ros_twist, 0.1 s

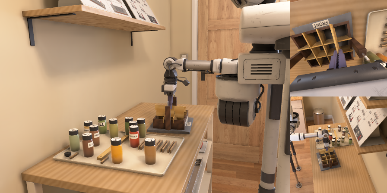R 562 -395 122, 4 0 -100, -8 100 0, 3. Base. Camera 249 817 422, 34 -92 -19, -94 -34 -4

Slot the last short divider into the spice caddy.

twist: {linear: {x: -0.004, y: 0.002, z: -0.020}, angular: {x: -0.03, y: 0.05, z: 0.00}}
gripper: {position: 0.000}
cmd_vel: {linear: {x: 0.000, y: 0.000}, angular: {z: 0.00}}
